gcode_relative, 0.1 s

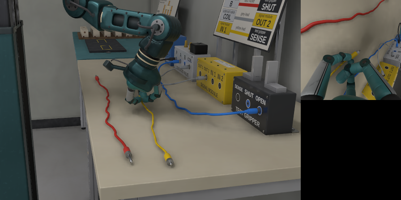R 259 -96 850, 9 65 -75, 78 42 46, 11, tips 0 -7 148, -19 -11 99, -11 6 151. Base. Camera 65 -1067 1145, 21 93 -29, 98 -22 1

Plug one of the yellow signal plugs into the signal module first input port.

G91 G1 X2.4 Y1.5 Z3.6 A-1.7 B-2.9 C-2.4 S0.0
